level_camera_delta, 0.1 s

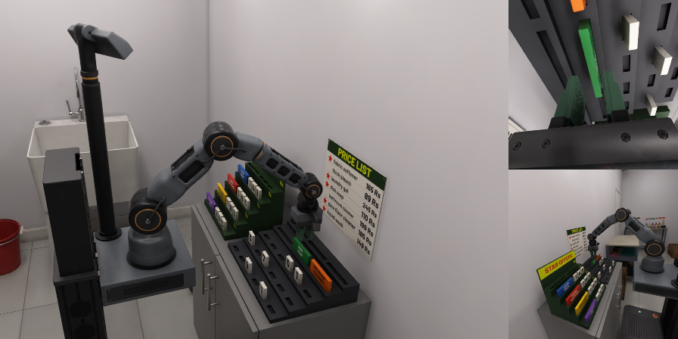R 206 821 1257, 0 100 1, -93 0 -36, 25. Base. Camera 978, 2 42 91, 100 -4 0

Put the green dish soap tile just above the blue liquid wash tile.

R507523486500500499500 B500500500
